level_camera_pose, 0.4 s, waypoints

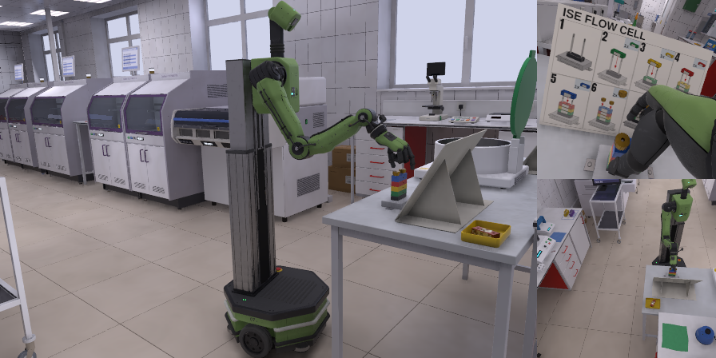R 482 312 1565, 28 95 14, 57 -5 -82, 46, tips 15 5 125, 15 89 125, 7 44 74, -10 40 65. Base. Camera 456, -1 22 98, 100 4 0
R620578641528595514557495418046t500500500i500500500m500500500r500500500 B500500500

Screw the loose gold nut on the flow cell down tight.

R620575641510599506574497433047t501500500
